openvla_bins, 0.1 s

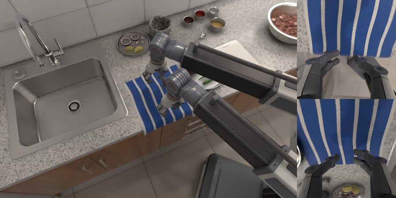R 30 -102 947, -4 40 92, -92 33 -19, 32, tips 0 -25 145, 12 24 147, -12 24 147. L 94 47 868, -2 44 90, 92 -35 19, 32, tips 0 25 145, 12 -24 146, -12 -24 146. Camera 858, -1 -47 -88

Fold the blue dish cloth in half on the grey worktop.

128 131 136 129 126 128 66 128 128 128 128 128 128 128 128 128 129 130 136 130 128 128 67 128 128 128 128 128 128 128 128 128
